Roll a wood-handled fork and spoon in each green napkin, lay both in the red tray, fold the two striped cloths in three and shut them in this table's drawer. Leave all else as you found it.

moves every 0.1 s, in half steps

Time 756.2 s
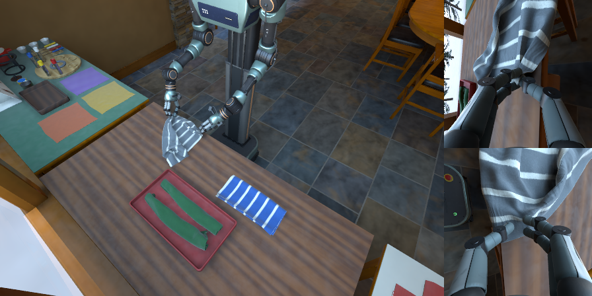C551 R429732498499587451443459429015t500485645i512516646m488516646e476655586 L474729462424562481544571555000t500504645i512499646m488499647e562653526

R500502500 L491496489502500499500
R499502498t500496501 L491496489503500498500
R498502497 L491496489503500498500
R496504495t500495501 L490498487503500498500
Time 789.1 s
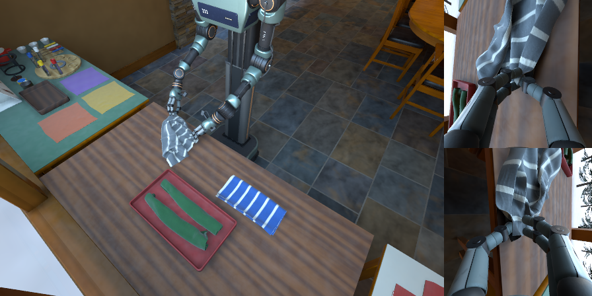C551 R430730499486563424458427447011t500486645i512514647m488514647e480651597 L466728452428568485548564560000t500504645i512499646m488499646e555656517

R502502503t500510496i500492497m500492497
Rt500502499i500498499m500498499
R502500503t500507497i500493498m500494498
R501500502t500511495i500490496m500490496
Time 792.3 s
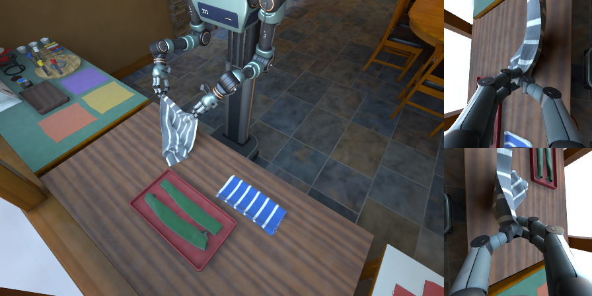C551 R425684486504574433449444435000t500495642i512505644m488507644e471656587 L471684448432573490552557564000t500504645i512499646m488499646e556656517

R503440495501498494500 L505440496504502502500
R503440495498496494500 L505438496504504502500
R502440496 L506440498504504502500t500479488
R503440498498496497500 L504440499504502502500
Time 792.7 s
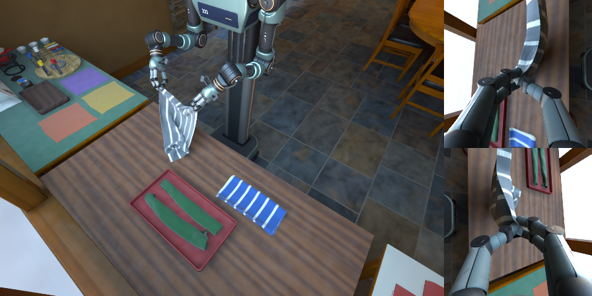C551 R425672485508573433448445435000t500495642i512505644m488507644e466657583 L472671447431572493552555565000t500504645i512499646m488499647e557657510

R503438498496496495500 L504440499504502502500
R502438499498496494500 L504438499504502502500
R502438499498498494500 L504438499504504502500
R502436496499498496500 L504436499505504503500
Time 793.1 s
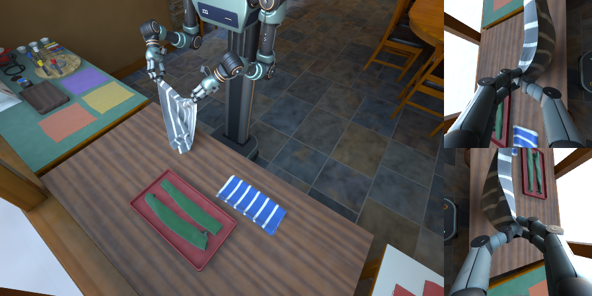C551 R425661484512572432447446434000t500495642i512505644m488507644e458657580 L473660447431572496552554566000t500504645i512499646m488499647e557657501

R503438498499496496500 L504438499
R503438498498496494500 L503436500502502503500
R501440502 L501440502502504503500
R501462502498498497500 L501462502
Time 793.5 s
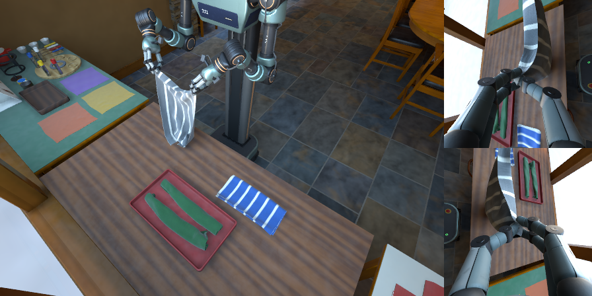C551 R426647483515571431447447434000t500495642i512505644m488507644e449657575 L473646446429571499553554566000t500504645i512499646m488499647e556657491

hold
hold
L502498503501500502500
hold
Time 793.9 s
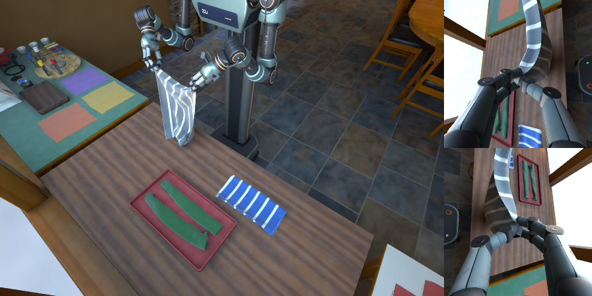C551 R426645483517570431447447434000t500495642i512505644m488507644e447656575 L473644446429570500553553566000t500504645i512499646m488499647e556656488

hold
hold
hold
hold
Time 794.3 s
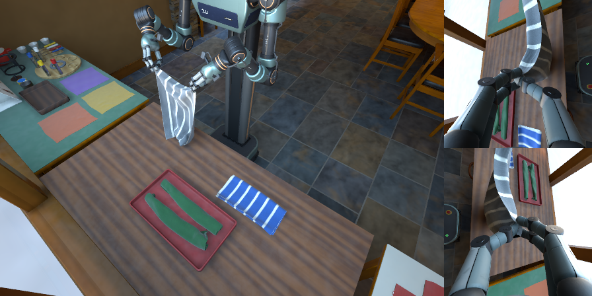C551 R426645483517570431447447434000t500495642i512505644m488507644e447656575 L473645446429570500553553566000t500504645i512499646m488499647e557656488

R501496502
R501488502e499492496 L501490502e496492501
R501472502e500476497 L501474502e496476501
R501456502e499460496 L501456502e496460498
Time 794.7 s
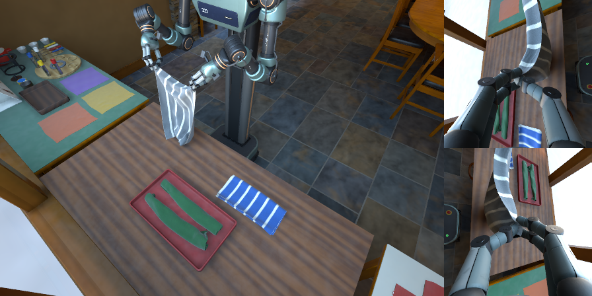C551 R426642483516570431447447434000t500495642i512505644m488507644e447654574 L473642446429570500553553566000t500504645i512499646m488499647e556654488

R502448503e496454495 L502446503e495454494
R502446503e495454494 L502444503e494454492
R500454503e498458497 L501454502e498458497
R500464503e505458503 L501466502500500500500e502458506
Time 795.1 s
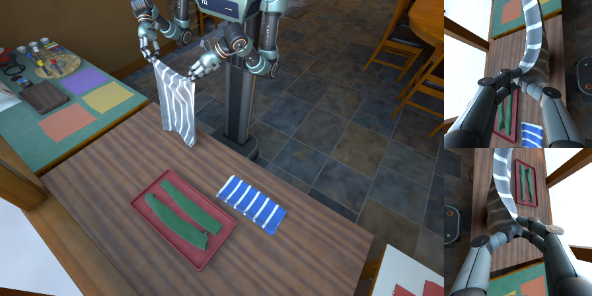C551 R426632483516570431447447434000t500495642i512505644m488507644e446645573 L473632446429570500553553566000t500504645i512499646m488499647e556645487

Re508472507 L501486502e505474509
R502496503500500500500
hold
hold
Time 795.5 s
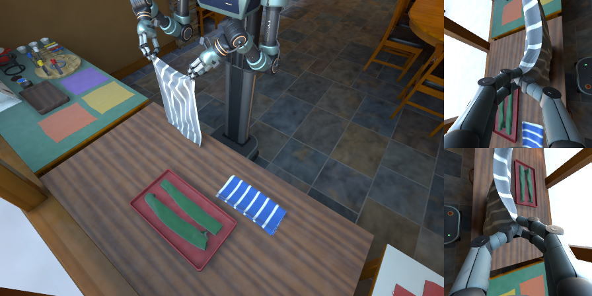C551 R426630484516570431447447434000t500495642i512505644m488507644e447642575 L473630446429570500553553566000t500504645i512499646m488499647e556642489

hold
hold
hold
hold
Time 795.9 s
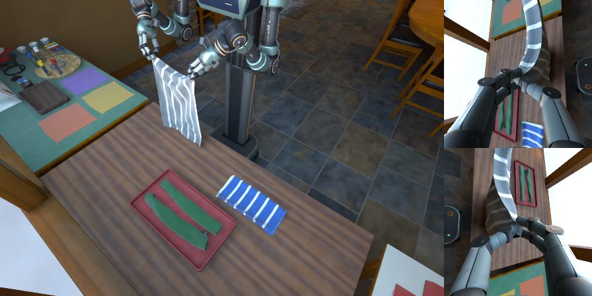C551 R426630483516570431447447434000t500495642i512505644m488507644e447642574 L473630446429570500553553566000t500504645i512499646m488499647e556642488

hold
hold
hold
hold
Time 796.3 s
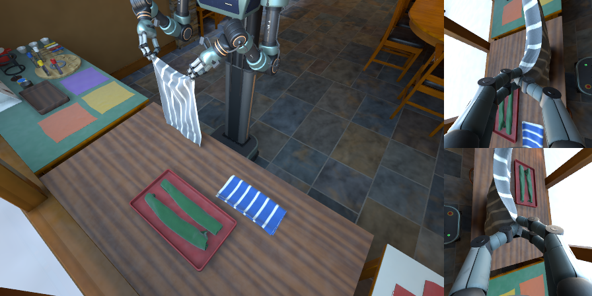C551 R426630483516570431447447434000t500495642i512505644m488507644e447642575 L473630446429570500553553566000t500504645i512499646m488499647e556642488

hold
R501498502
hold
hold
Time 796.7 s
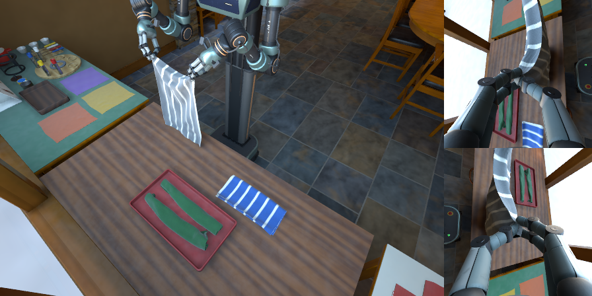C551 R426630483516570431447447434000t500495642i512505644m488507644e447642574 L473630446429570500553553566000t500504645i512499646m488499647e556642488

hold
hold
hold
hold
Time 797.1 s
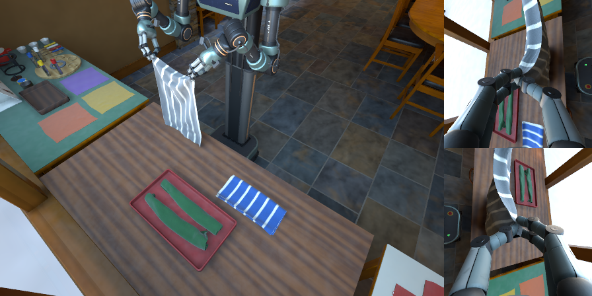C551 R426630483516570431447447434000t500495642i512505644m488507644e447642574 L473630446429570500553553566000t500504645i512499646m488499647e556642488

hold
hold
hold
R507484512499498496500 L510484510504502502500
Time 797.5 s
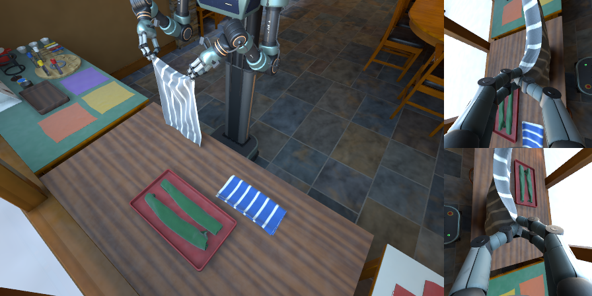C551 R426630483516570431447447434000t500495642i512505644m488507644e447642574 L473630446429570500553553566000t500504645i512499646m488499647e556642488

R514470525498494491500 L518470519511504504500
R516464530499492488500 L523462526512506506500
R517464532497492487500 L523464526512508506500
R516464530497494487500 L521464524512508506500
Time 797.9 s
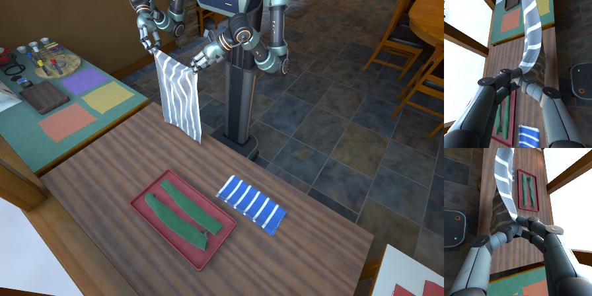C551 R428624488524568431446450432000t500495642i512504644m488507644e434638584 L477624450427568508554550568000t500503645i512499646m488499647e567638479

R517466528497494487500 L520466522512506506500
R511478517498496491500 L514478517508504504500
R506490508 L506492508
hold
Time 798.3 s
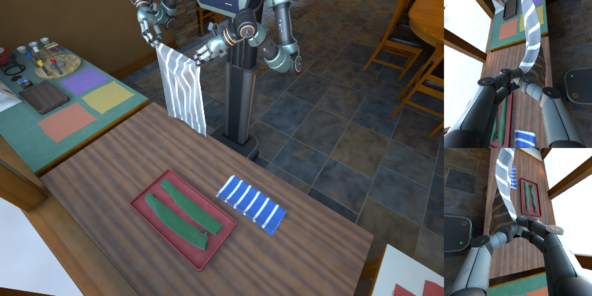C551 R431619492530566431445453431000t500495642i512504644m488507644e423632593 L479619454426565514555547569000t500503645i512499646m488499647e576634471

hold
hold
hold
R502498503
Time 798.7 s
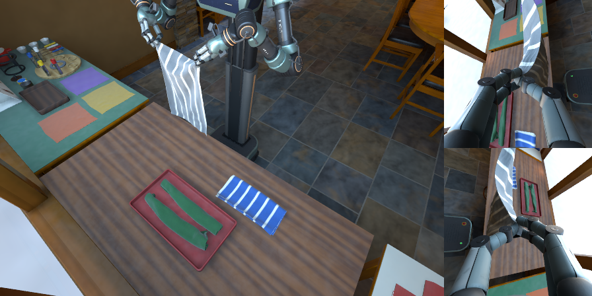C551 R431619492530566431445453431000t500495642i512504644m488507644e423632593 L479619453426565514555547569000t500503645i512499646m488499647e576634471

R504498505
hold
hold
hold
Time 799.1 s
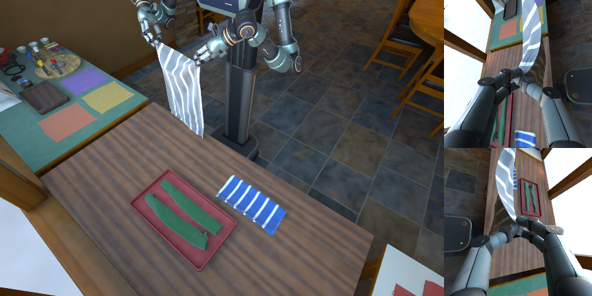C551 R431619492530566431445453431000t500495642i512504644m488507644e423631593 L479619454426565514555547569000t500503645i512499646m488499647e576634471

hold
hold
hold
B500501500
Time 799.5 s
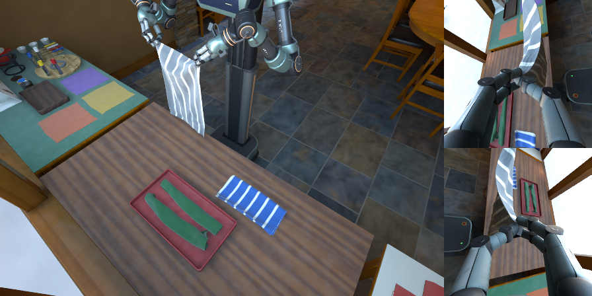C551 R431619492530566431445453431000t500495642i512504644m488507644e423631593 L479619453426565514555547569000t500503645i512499646m488499647e576634471

B500509500
B500522499
B501538499
B501550499
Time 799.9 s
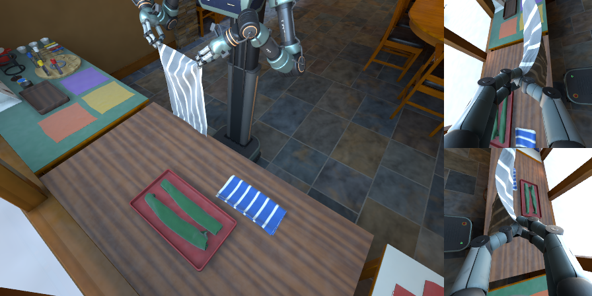C551 R435620489531565431444453431000t500495642i512504644m488507644e430632588 L483619450426566514555547569000t500503645i512499646m488499647e583633466

B501559499
B500562498
B501563498
B501555498
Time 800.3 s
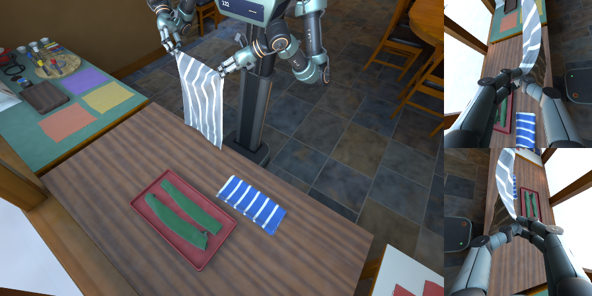C551 R457619471530566431445453431000t500495642i512504644m488507644e449632573 L505620432426565515555547569000t500503645i512499646m488499647e602634450

B501545499
B500532499
B500517500
hold
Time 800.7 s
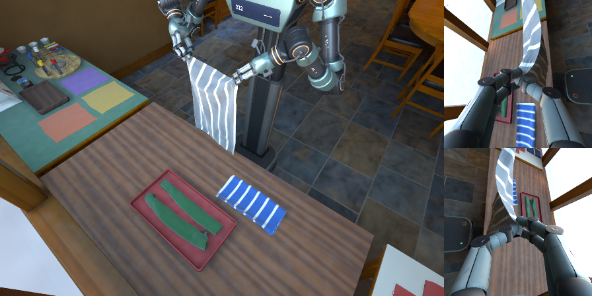C551 R469619462530566431444453431000t500495642i512504644m488507644e460631564 L517620423426565515555547569000t500503645i512499646m488499647e612634441

hold
hold
L500498503
hold
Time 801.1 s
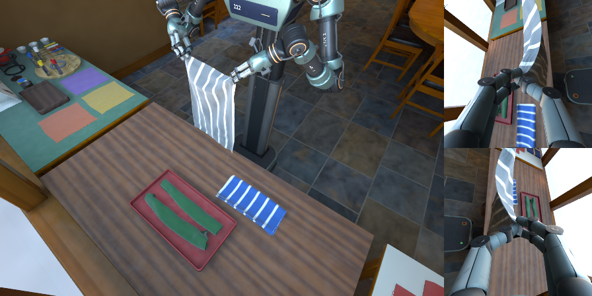C551 R466620464530566431444453432000t500495642i512504644m488507644e460631564 L514619425426566515555547569000t500503645i512499646m488499647e612634441

hold
hold
hold
hold
